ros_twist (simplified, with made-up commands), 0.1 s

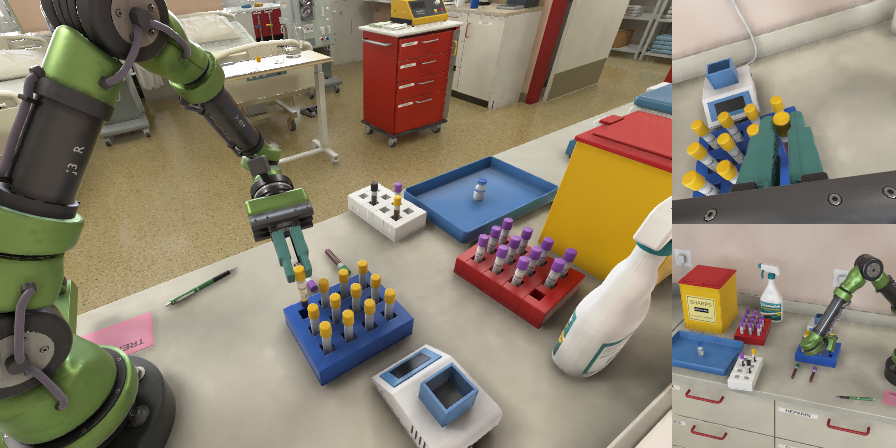R 299 15 124, -16 -90 -40, -98 17 -1, 14. Camera 184 -331 477, 37 70 -61, 86 -50 -5

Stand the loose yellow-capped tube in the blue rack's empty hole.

twist: {linear: {x: -0.006, y: 0.005, z: -0.049}, angular: {x: 0.02, y: 0.07, z: 0.00}}
gripper: {position: 0.011}
